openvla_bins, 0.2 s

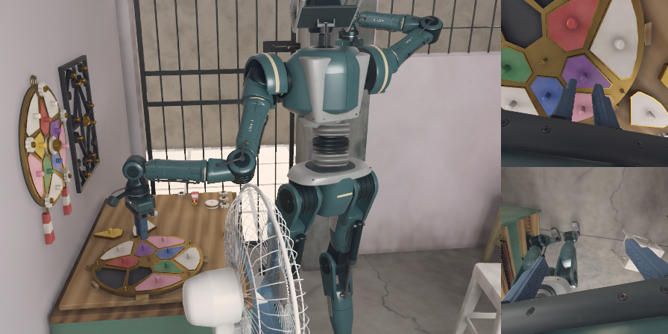R 400 -401 1943, 1 94 35, 89 -17 42, 110. L -324 198 1412, 2 94 34, -56 -28 78, 24. Base. Camera 753, -1 -94 -34

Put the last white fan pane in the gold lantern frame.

128 128 128 128 128 128 255 128 127 127 128 128 128 55 128 128 128
